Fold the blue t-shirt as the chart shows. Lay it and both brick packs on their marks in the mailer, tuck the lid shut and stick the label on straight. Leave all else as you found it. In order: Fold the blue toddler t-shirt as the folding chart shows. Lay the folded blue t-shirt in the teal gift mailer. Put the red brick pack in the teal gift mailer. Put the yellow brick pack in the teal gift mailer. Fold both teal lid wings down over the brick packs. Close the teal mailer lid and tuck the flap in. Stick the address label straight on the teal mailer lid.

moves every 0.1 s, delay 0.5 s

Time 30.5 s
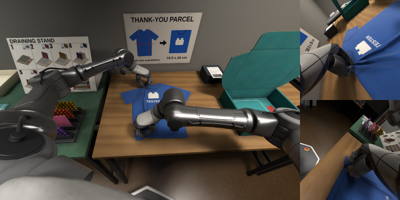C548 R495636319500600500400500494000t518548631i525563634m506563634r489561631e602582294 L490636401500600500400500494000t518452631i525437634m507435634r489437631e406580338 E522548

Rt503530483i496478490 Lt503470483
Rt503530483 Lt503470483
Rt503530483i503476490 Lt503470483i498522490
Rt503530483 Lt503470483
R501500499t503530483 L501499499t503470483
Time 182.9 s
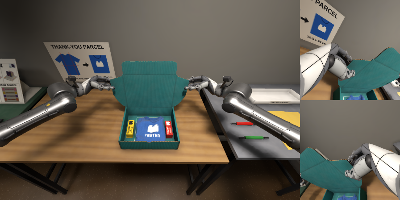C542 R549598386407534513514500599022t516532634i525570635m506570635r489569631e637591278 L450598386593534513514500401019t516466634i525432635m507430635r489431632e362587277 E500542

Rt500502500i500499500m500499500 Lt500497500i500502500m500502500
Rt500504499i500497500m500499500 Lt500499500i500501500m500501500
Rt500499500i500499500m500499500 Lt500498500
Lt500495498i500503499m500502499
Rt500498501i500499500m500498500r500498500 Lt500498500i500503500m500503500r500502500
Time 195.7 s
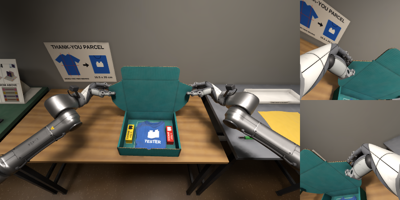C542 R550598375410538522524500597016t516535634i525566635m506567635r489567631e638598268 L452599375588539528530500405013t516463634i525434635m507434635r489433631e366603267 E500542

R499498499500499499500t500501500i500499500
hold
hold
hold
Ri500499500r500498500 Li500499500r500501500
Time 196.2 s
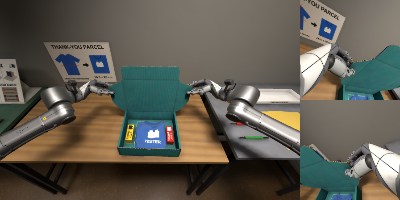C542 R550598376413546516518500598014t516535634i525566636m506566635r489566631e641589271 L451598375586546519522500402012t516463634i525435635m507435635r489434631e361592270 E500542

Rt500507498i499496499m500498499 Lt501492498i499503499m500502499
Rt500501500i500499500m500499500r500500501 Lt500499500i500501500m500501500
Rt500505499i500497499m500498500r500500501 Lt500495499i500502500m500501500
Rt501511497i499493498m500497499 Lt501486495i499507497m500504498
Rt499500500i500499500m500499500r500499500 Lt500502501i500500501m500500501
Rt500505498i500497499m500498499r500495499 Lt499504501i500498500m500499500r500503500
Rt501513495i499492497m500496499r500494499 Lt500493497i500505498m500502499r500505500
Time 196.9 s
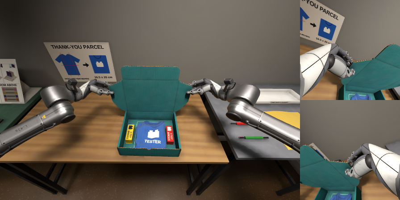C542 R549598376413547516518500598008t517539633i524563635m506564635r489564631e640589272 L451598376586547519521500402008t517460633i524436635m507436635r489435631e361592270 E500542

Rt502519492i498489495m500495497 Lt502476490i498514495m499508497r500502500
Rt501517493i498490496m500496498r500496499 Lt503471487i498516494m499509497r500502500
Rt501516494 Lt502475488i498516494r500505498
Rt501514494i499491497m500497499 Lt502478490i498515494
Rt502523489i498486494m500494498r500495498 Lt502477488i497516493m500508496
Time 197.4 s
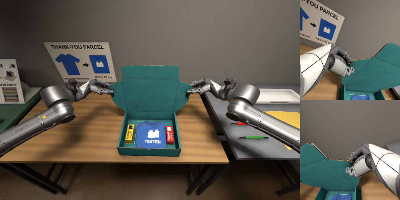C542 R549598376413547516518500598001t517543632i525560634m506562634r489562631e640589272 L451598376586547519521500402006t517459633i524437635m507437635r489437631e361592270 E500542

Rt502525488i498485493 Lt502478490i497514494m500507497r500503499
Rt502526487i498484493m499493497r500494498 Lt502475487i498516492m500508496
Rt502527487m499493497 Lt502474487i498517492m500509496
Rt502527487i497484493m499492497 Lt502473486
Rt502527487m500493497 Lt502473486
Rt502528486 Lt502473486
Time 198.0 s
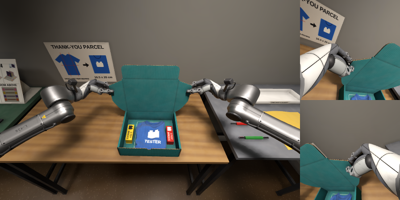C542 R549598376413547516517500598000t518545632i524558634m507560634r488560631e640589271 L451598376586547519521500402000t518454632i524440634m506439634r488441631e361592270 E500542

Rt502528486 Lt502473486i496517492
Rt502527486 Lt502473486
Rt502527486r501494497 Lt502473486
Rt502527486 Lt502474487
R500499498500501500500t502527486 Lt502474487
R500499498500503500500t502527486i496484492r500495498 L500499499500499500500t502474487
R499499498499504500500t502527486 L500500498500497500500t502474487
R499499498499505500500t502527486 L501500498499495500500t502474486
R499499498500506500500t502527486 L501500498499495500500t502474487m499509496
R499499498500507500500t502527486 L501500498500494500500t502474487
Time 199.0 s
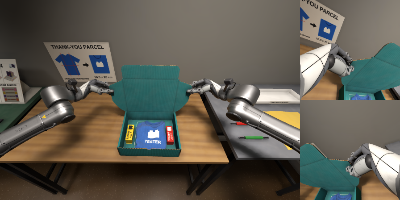C542 R549598376413547516518500598000t518545632i525558634m507559634r489560631e640590271 L451598376586547519521500402000t518454632i524440634m506440634r488441631e361592270 E500542

R498500497500508500500t502527486 L501500499500493500500t502474487
R498500497500508501500t502527486 L501500499500493500500t501474486m500510495
R497499498500507501500t502527486 L502500498500494500500t501474487
R497499498500507500500t502527487m499492496e490513502 L502500498500494499500t501474487
R497500498500508500500t502527487 L502500498500493499500t501474487i497518492
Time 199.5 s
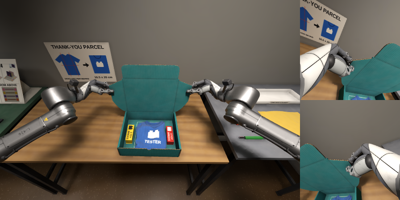C542 R549598376415547524527500596000t518545632i523558634m507559634r489560631e637598270 L452598376585547525528500404000t518453632i524440634m506440634r488441631e364598270 E500542

R497500498500508500500t502527487r500494497 L502500498500493500500t501474487
R496499498499507500500t502527487 L502500498500493500500t501474487
R496500498499507500500t502527487 L502501498500492500500t501474487
R495500498500508501500t502526487 L503501498499492499500t501474487r500502500
R495500498500508501500t501526487 L503501498499493499500t500474487
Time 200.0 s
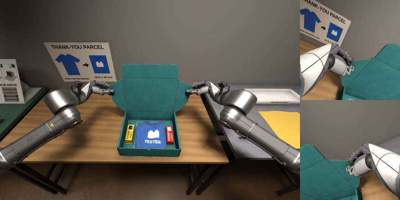C542 R549598376419547536540499592000t518545632i523558634m507559634r489560632e631607269 L452598376581547535540500408000t518453632i524440634m506440634r488441631e369606269 E500542

R494500498500507500500t501526487 L503501499500493500500t500474487
R493500498500507500500t501526487i499484493r500494498 L504501499500492500500t500474487r500503499
R493500499499508500500t501526487 L505501498499492499500t500474487i502518492e514510506
R493501499499508500500t501526488 L505501498499493499500t499474487
R492501499500507501500t501526488 L505502499500493500500t499474487
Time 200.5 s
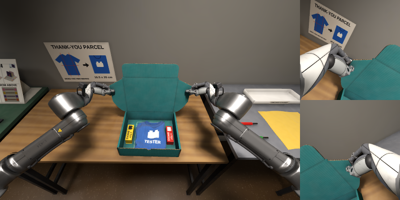C542 R548598375425546547553500585000t518546632i523558634m506560634r489561631e624614270 L452598376575547546553500415000t518454632i519441634m506440634r488441631e376613270 E500542

R491500498500507501500t501525488 L505502498500492500500t499474487i503519491
R491500498500507500500t501525487 L506502498499492499500t499474487
R491500499500507500500t501525487e484507510 L506502499499493499500t498474487
R491501499500506501500t501525487i495483492 L506502499500494499500t498474487
R492501499500505501500t501525488 L506502499500494499500t498474487
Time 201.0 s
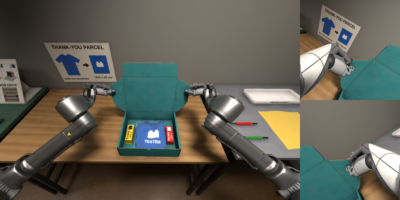C542 R547598375433547557565500576000t518546632i526559635m506560634r489561631e616620272 L453598375568547557564500423000t518454632i518441634m506440634r488441631e383619272 E500542

R493501499500504500500t501525488i496482492 L506503499499495500500t498474487
R494501500499502500500t501525488i497481491 L505503500499497500500t497474487
Rt501525487 Lt497474487i503520491r501502500
R496502500500500500500t501525487 Lt497474487
R497502500t500525487i503480491 Lt497475487
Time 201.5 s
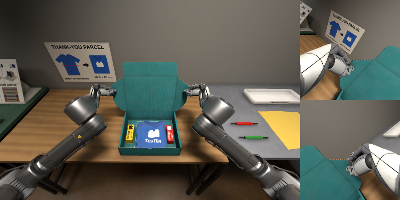C542 R545597375441546566575500567000t518546632i525559635m506560634r489560631e609624276 L455597375559547566574501433000t518454632i518441634m506440634r488441631e390623275 E500542

Rt500525488 Lt496475487
Rt500525488 Lt496475487r500503499
R497501499t500525487i500481491 L503503499500500499500t496475487
R496501497499501501500t500525487 L504502497500499499500t496475487
R495500495500502501500t499525487r500497499 L506502495499497499500t495474487
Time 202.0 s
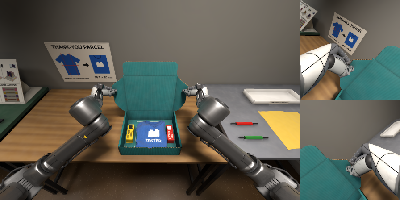C542 R544597375444547568577499564000t518546632i518559634m506559634r489559631e607625277 L455597375556547568577501436000t518454632i519441634m506440634r489441631e392624276 E500542

R494500493500503500500t499525487 L507501493499496500500t495474487
R493500491500505500500t499525487 L509501491500496500500t495474487e511505504
R491499489500506500500t499525488 L510501490500495499500t495474487e514506504
R491499489500506500500t499525488 L511501490500494499500t494474487e518507505
R490499489500506501500t499525488 L512501490500493500500t494474487e520507506
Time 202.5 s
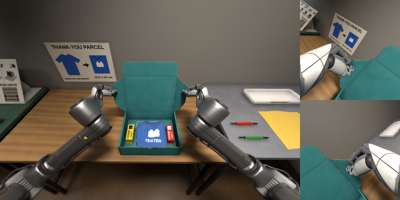C542 R544597374445547569578500562000t518546632i522559635m506559634r489559631e605626277 L456597374555547569578500437000t518454632i519441634m506440634r489441631e394625276 E500542

R489500490500507501500t499525487 L512501490499493500500t494474487e521506506
R488501491500507500500t498525487 L511501491499493500500t494474487e521506506
R487501491500506500500t498525487 L511502491500493500500t494474487e521506505
R487502491500505500500t498525487 L512503491501494499500t493474487r500501500e519506504
R488502491501505500500t498526487 L512503491501495499500t493474487
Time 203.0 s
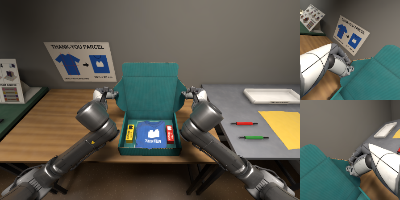C542 R542597369453547575585500553000t518546632i522559635m506559634r489559631e598630278 L459597369548547574584501446000t518454632i519441634m506441634r489442631e402628278 E500542

R489502492502504500500t498526487e489502503 L510503492501496500500t493473487r500503499
R490502494501503500500t498526487m500493497r500498499 L508503493501497500500t493473487r500504499
R492501495501501500500t498526487 L507503495501498500500t492473486r500503499
R494501497501500499500t498526487 L505502497t492472486m500508496r500502499
Rt498526487 Lt492472486i503519491m500507497r500502499
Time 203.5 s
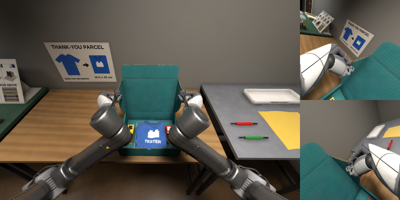C542 R537598364463546581591500542000t518545632i522559635m506559634r489557630e587633279 L463598364537546581591500458000t518455632i518441634m506441634r489443631e412632280 E500542

Rt497526487 L502501500500501500500t491472486
Rt497526487 Lt491472486r500501500
Rt497526487 Lt491472486i502518492
Rt497526487 Lt491472486
R496500501t497526487 L502501502t491472486i501517493 B498500500
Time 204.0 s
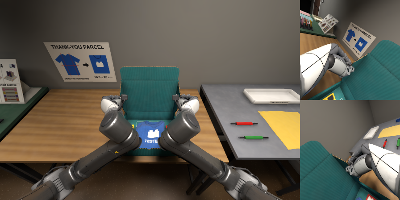C542 R535599362468544584593499536000t518545633i522560635m507559634r489555629e584634280 L466599362532544584593501463000t518455633i518441634m506441634r489447629e415633279 E500542

R497500503t497526487 L503500504t491472486i499514494 B496500500
R497500504t497526487 L503500504t491473486 B495500500
R497499506t497526487 L503499506t491473486i498514494 B494500500
R497499508t496526487 L502499508t491473486 B492500500
R497500509t496526487 L502500509t491473486 B490500500
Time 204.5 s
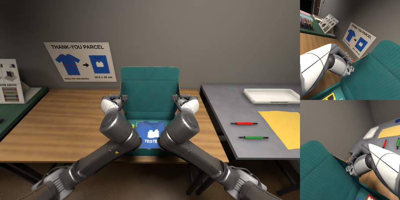C542 R535599362468544584593499536000t518545633i522560635m507559634r489555629e584634279 L466599362532544584593501464000t518455633i524441634m506442634r489447629e415633279 E500542

R496500510t496526487 L503500510t491473486i497514495 B489500500
R496500512t496526487e502495507 L503500511t491473486e497495507 B488500500
R497499514t496526487e502494508 L502499513t491473486i497514494e497494508 B487500500
R497500514t496526487e501495508 L502500514t491473486e498495507 B486500500
R497500514t496526487 L502500514t491473486i497515493e499495507 B485500500
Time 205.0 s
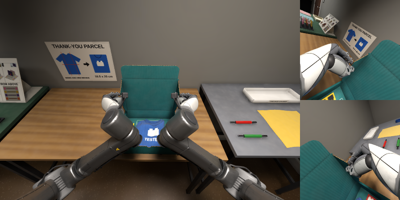C542 R535599365468544584593499536000t518545633i522560635m507559634r489555629e584633280 L465599365532544584593501464000t518455633i526440635m506441634r489447630e416632280 E500542

R496500515t496526487 L502500514t491473486i497515494 B485500500
R496499516500498500500t495526487 L502499515t491473486 B484500500
R496499516t495526487 L502499516t491473487 B484500500
R497499515t495526487 L501500516t491474486i498516493 B484500500
R497499516t495526487e501493509 L501500516t491474486e499494509 B484500500
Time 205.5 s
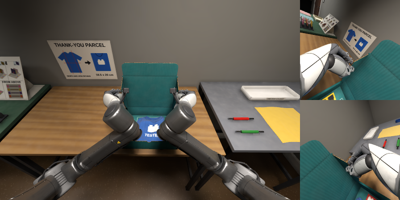C542 R534599372468544584593499536000t518545633i522560635m507559634r489555629e584631284 L465599373532544584593501464000t518455632i525440635m506441634r489447630e415630284 E500542

R496500516t495526487e501493510 L502500515t491473487e499493509 B484500500
R496500515t495526487 L502499515t491473486i497514494e500494508 B484500499
R496499514t495526487 L502499514t491473486e501494508 B485500499
R497499514t495526487 L502499513t491473486e501495507 B486500500
R497499513t494526487 L502499513t491473487e501495507 B486500500
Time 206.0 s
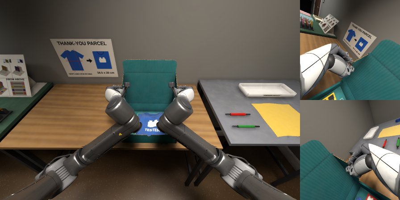C542 R534599381468544584593499536000t518545633i522560635m507559634r489555629e583628288 L465599381532544584593501464000t518455632i526440635m506441634r489447630e416628287 E500542

R497499512t494526487 L502499512t491473487i497515494e501495507 B487500500
R497499510t494526487 L502499510t491473487e501495506 B489499500
R497499509t494526487 L502499509t491473487e501495505 B490499500
R497500508t494526487 L503500508t491473487e501496505 B491500500
R496499506t494526487 L503500506t491473487 B493500500
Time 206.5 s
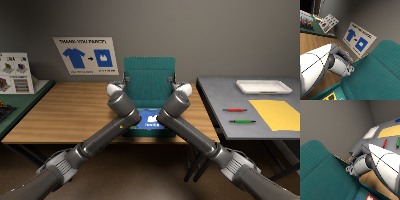C542 R534599389468544584593499536000t518545633i522560635m507559634r489555629e582625292 L465599389532544584593501464000t518455632i526440634m506441634r489447630e417625291 E500542

R496499505t494526487 L502499505t492473487 B495500500
R497499504t494526487 L503499504500501500500t492473487 B496500500
R497499502t493526487 Lt492473486
Rt493526487 Lt492473486
Rt493526487 L502499500t492474486i497516493
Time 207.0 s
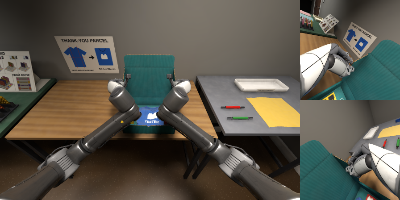C542 R533599395468544584593499536000t518545633i522560635m507559634r489555629e581624295 L465599395532544584593501464000t518455633i525440635m506441634r489447630e417623294 E500542

Rt493526487 Lt492474486
Rt493526487 Lt492474487
Rt493526487 Lt492473487
Rt493526487 Lt492473487
Rt493526487 Lt492473487
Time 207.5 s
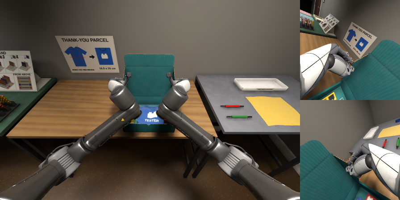C542 R533599396468544584593499536000t518544633i522559635m507559634r489555629e581623296 L465599396532544584593501464000t518455633i525440635m506441634r489447630e418623295 E500542

Rt492526487 Lt492473487
Rt492526487 Lt492473487
Rt492526487 Lt492473486
Rt492526487 Lt492473486
R495499499500499500500t492526487 L504500499501500500500t492473486
R493499499500501500500t492526487 L506500499501498500500t492473486
R492500498501503500500t492526486 L508499498501497500500t492474487
R491500498502503500500t492526486 L508500497502497500500t492474487
R492500496502501500500t492526487 L506500496t492474487
R494501494502499500500t492527487 L505501494503500500500t492473487
R496503491504499500500t492527487 L504503491505501500500t492473487
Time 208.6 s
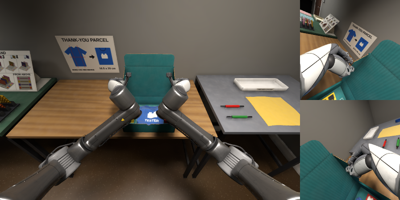C542 R533599396469544584594499535000t518544633i522559635m507559634r489555629e580623296 L465599396531544585594501466000t518455632i525440634m506441634r489447630e419623295 E500542

R497505489505498500500t492527487 L504505489505502501500t492473487i497517493
R497506488505498500500t492527487 L504506488505502501500t492474487
R496506488505498500500t492527487 L504506488505502500500t492473487
R496506489504498499500t492527487e508504491 L504506489505502500500t492474487i496516493e492505490
R496507490504498499500t492527487e508504492 L504506490505502501500t492474487
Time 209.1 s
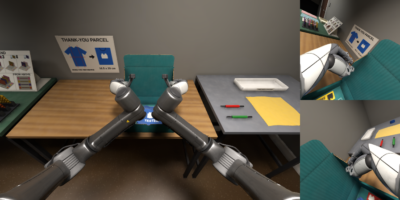C542 R532599394474540588596498530000t518544633i522559635m507559634r489555629e577625294 L466600394525541588596502472000t518455633i525440635m506441634r489447630e422625293 E500542

R496507490504498500500t492527487e507505491 L504506490504502501500t492474487i497517493
R497507491504498500500t492527487i500481492 L503507491504502500500t492474487i498518492
R497507493503498500500t492527486 L503506492504502500500t492474486
R496506493503498500500t493527486i498485493 L503506493503502501500t492474486
R496504495t494528486i494492497m499496498 L504505495502503501500t492474487i499519492
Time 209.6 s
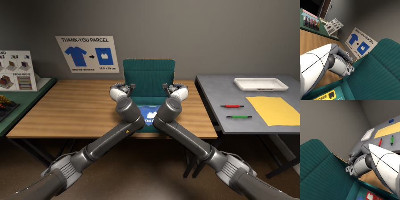C542 R532602389474532591596495529000t518544633i522559635m507559634r489555629e580629288 L466603388525532591596504472000t518455633i524439635m506441634r489447630e419629287 E500542

R496502497502497498500t494529486 L504504497t492474487
Rt494528486i495486494 L503502498500502500500t492474487
R497499499500498499500t493526487i495483493 Lt492474487i496517493
Rt493526487m500495498 L504501499t492473487i496516493
Rt493526487i496482492 Lt492474487i496517493
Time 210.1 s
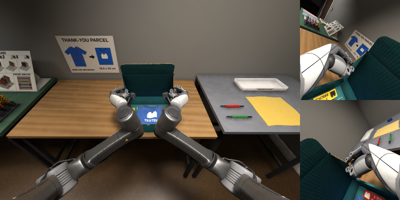C542 R532606385474526593596494528000t517543633i529559635m507557633r489555629e582632284 L466606385525526593596507472000t518455632i523439634m506441634r489448629e416632283 E500542

Rt493526487i497481492 Lt492474487i498518492
Rt493526487 L503501499t492474487
R497500498501498500500t493526487 L503502498t492474487
R497500496502499500500t493526487i496484494 L503502496501502501500t492474487i496516493
R497501494502499499500t493526487 L504503494503502501500t492474487
